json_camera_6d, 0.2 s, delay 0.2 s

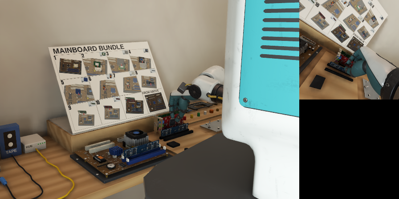R 91 61 1134, -17 87 46, -55 -47 69, 3, tips 15 34 124, 16 60 125, 6 43 74, -10 40 66, -22 39 59. Base. Camera 432, 1 -97 -26
{"arm": {"position": [0.091, 0.061, 1.134], "rotation": [-0.816, 0.134, -0.562, -0.551, -0.472, 0.688], "gripper": 0.003, "thumb": [0.015, 0.034, 0.124], "index": [0.016, 0.060, 0.125], "middle": [0.006, 0.043, 0.074], "ring": [-0.010, 0.040, 0.066], "little": [-0.022, 0.039, 0.059]}, "base": [0.000, 0.000, 0.000]}

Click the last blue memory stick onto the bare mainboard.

{"arm": {"position": [0.103, 0.075, 1.160], "rotation": [-0.814, 0.142, -0.563, -0.552, -0.492, 0.674], "gripper": 0.003, "thumb": [0.015, 0.034, 0.124], "index": [0.016, 0.060, 0.125], "middle": [0.006, 0.043, 0.073], "ring": [-0.010, 0.040, 0.066], "little": [-0.021, 0.039, 0.059]}, "base": [0.000, 0.000, 0.000]}
